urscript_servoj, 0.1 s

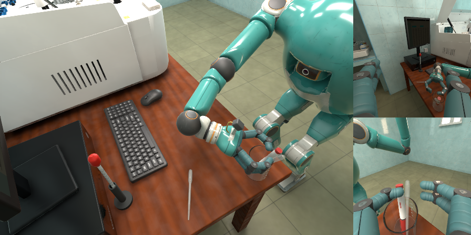R joints 105 12 -35 42 121 -91 6, 503 192 137, -62 75 -22, 77 64 2, 29, tips 0 -24 129, 12 22 131, -12 22 130. L joints 34 67 73 138 -88 75 -80, 418 342 404, 91 -41 -7, -42 -89 -16, 126, tips 0 75 145, 12 -74 147, -12 -74 147. Torso joints 258. Camera 811 350 611, -25 -64 -73, -88 46 -10
servoj([1.8284, 0.2059, -0.6055, 0.7252, 2.1088, -1.5928, 0.1065]) # right
rq_move(197) # right
set_thumb([0.000, -0.024, 0.129]) # right
set_index([0.012, 0.022, 0.131]) # right
set_middle([-0.012, 0.022, 0.130]) # right
servoj([0.5912, 1.1695, 1.2715, 2.4145, -1.5399, 1.3041, -1.3966]) # left
rq_move(0) # left
set_thumb([0.000, 0.075, 0.145]) # left
set_index([0.012, -0.074, 0.147]) # left
set_middle([-0.012, -0.074, 0.147]) # left
set_torso([0.258])

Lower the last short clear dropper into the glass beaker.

servoj([1.8378, 0.2131, -0.6054, 0.7245, 2.0997, -1.6018, 0.0801]) # right
rq_move(190) # right
set_thumb([0.000, -0.027, 0.129]) # right
set_index([0.012, 0.025, 0.130]) # right
set_middle([-0.012, 0.025, 0.130]) # right
